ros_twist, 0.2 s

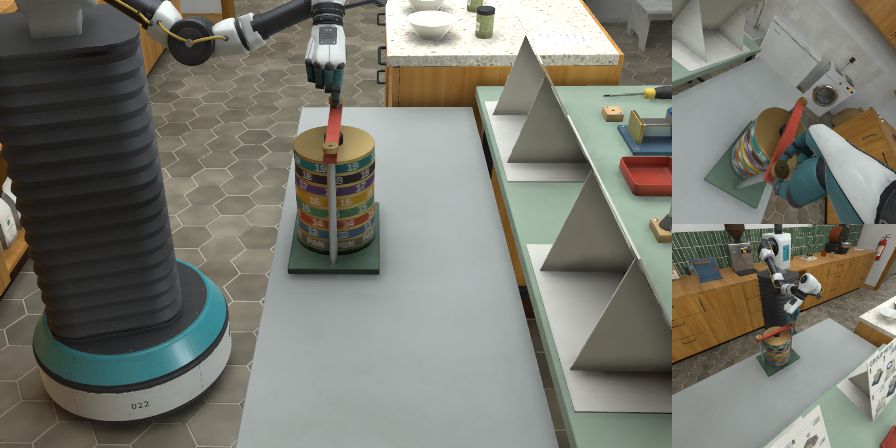R 513 -507 269, 0 1 -100, -29 -96 -1, 11, tips 12 29 124, 15 66 126, 6 44 64, -10 41 57, -21 41 52. Base. Camera 169 -1889 878, 20 82 -54, 97 -25 -2

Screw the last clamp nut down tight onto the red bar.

twist: {linear: {x: -0.003, y: -0.001, z: 0.001}, angular: {x: 0.00, y: 0.00, z: 0.00}}
gripper: {position: 0.000}
thumb: {thumb_x: 0.000, thumb_y: 0.000, thumb_z: 0.000}
index: {index_x: 0.000, index_y: 0.003, index_z: 0.005}
middle: {middle_x: 0.000, middle_y: 0.005, middle_z: -0.005}
ring: {ring_x: -0.002, ring_y: 0.004, ring_z: -0.005}
little: {little_x: -0.001, little_y: 0.003, little_z: -0.006}
cmd_vel: {linear: {x: 0.000, y: 0.000}, angular: {z: 0.00}}
